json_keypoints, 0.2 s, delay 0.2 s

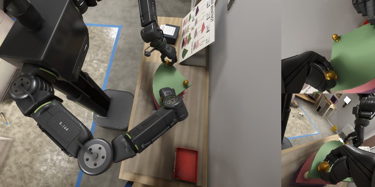R 510 -91 262, 1 0 -100, -34 94 0, 21, tips 14 22 104, 20 57 105, 5 54 105, -8 35 48, -18 34 43. L 507 116 263, -1 0 -100, -99 16 1, 21, tips 12 -20 104, 20 -53 105, 5 -55 105, -8 -34 48, -18 -34 44. Base. Camera 491 -308 941, -14 32 -94, 98 17 -8
{"right": {"points": [509.0, -90.9, 382.2, 517.1, -110.1, 262.2, 503.5, -71.8, 262.1], "thumb": [14.0, 21.8, 104.2], "index": [20.3, 56.6, 105.3], "middle": [4.8, 53.6, 104.8], "ring": [-8.0, 34.9, 47.9], "little": [-18.0, 34.1, 43.4]}, "left": {"points": [508.2, 116.3, 382.9, 486.5, 119.1, 263.0, 527.4, 112.5, 262.7], "thumb": [11.7, -20.1, 104.2], "index": [20.4, -53.3, 105.0], "middle": [5.2, -55.0, 104.7], "ring": [-8.3, -34.4, 47.8], "little": [-17.9, -33.9, 43.7]}, "base": [0.0, 0.0, 0.000]}

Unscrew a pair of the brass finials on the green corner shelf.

{"right": {"points": [506.5, -93.3, 381.9, 494.0, -114.6, 261.9, 520.2, -72.4, 261.9], "thumb": [14.7, 16.1, 104.2], "index": [20.1, 62.0, 105.3], "middle": [4.8, 59.7, 104.7], "ring": [-8.0, 34.9, 48.9], "little": [-18.0, 34.1, 44.4]}, "left": {"points": [506.6, 119.4, 382.8, 494.2, 141.1, 262.8, 518.4, 97.4, 262.8], "thumb": [11.6, -16.3, 104.1], "index": [20.5, -60.2, 105.4], "middle": [5.2, -62.0, 105.2], "ring": [-8.6, -33.2, 48.2], "little": [-17.9, -33.9, 44.8]}, "base": [0.0, -0.1, 0.000]}
